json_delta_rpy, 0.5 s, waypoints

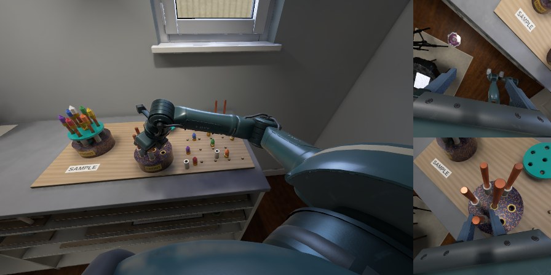R 534 -60 117, 45 27 -85, 49 -87 -2, 32. L 466 368 296, 0 0 -100, 0 -100 0, 110. Base. Head -32 40. Camera 102 -45 490, 65 -40 -65, -52 -85 0

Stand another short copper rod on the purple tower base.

{"right": {"position": {"x": 7.6, "y": -24.4, "z": 97.6}, "rotation": {"roll": -0.3, "pitch": -0.3, "yaw": 0.0}, "grip": 0.28}, "left": {"position": {"x": 0.0, "y": 0.1, "z": -0.1}, "rotation": {"roll": 0.1, "pitch": -0.1, "yaw": 0.0}}, "base": {"forward": -0.5, "left": -0.4, "turn_left": 0.0}}
